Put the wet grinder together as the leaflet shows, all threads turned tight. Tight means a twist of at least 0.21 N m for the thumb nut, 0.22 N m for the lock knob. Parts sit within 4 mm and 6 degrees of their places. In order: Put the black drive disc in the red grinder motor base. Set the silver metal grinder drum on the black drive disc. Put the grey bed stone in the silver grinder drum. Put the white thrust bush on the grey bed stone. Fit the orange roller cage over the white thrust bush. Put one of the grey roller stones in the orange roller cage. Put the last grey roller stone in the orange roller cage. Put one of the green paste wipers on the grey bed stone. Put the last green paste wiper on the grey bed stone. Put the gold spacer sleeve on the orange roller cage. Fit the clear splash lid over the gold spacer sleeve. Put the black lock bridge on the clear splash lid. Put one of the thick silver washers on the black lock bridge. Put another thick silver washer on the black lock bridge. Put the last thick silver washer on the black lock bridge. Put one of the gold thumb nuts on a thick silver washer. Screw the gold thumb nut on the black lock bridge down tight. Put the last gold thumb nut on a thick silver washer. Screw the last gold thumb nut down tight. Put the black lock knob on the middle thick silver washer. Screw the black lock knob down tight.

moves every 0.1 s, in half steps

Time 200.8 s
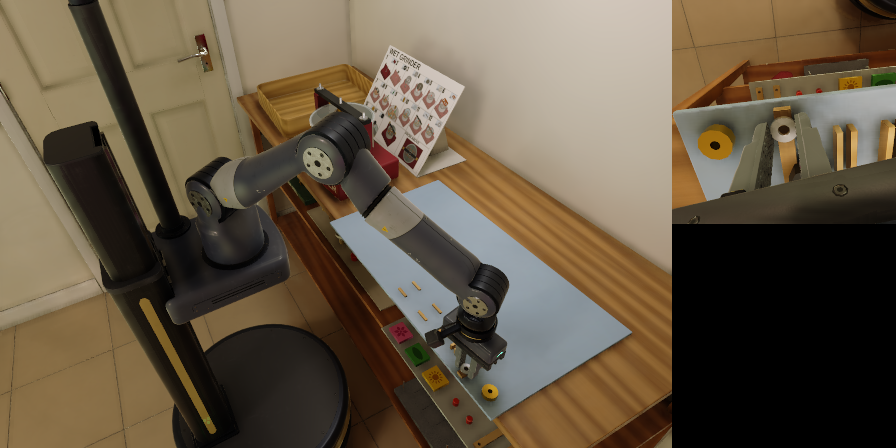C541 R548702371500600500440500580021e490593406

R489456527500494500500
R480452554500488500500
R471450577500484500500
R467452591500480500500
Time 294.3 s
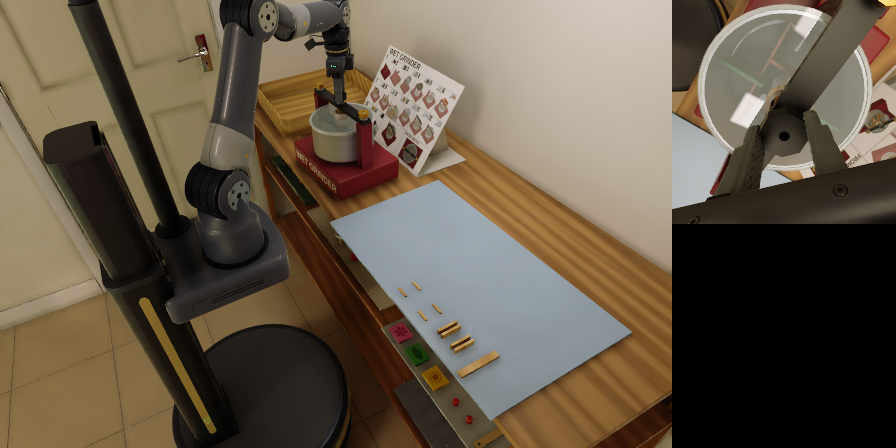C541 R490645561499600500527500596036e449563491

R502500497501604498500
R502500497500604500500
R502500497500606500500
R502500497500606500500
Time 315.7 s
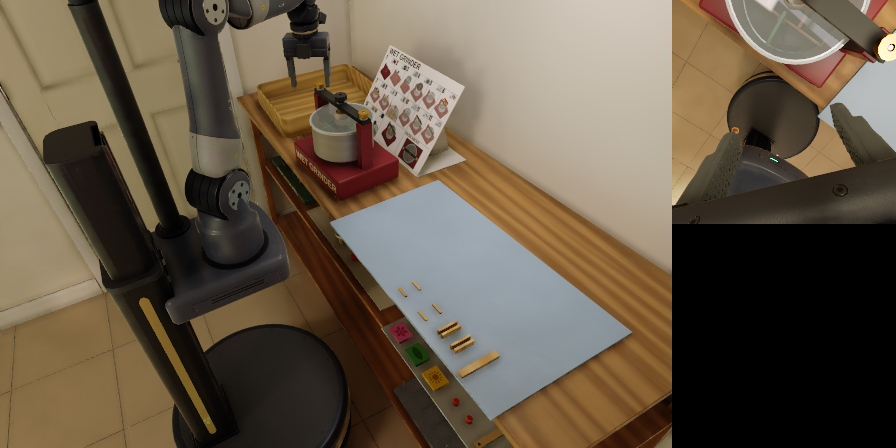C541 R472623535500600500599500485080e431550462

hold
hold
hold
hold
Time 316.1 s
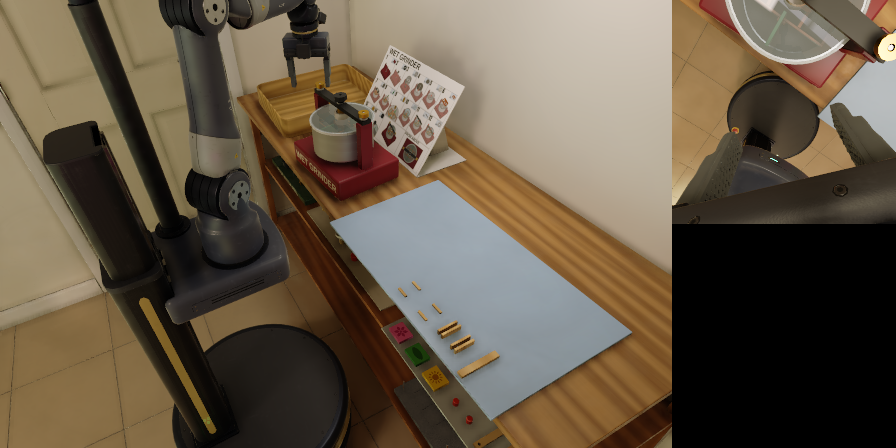C541 R472623535500600500599500485080e431550462

done
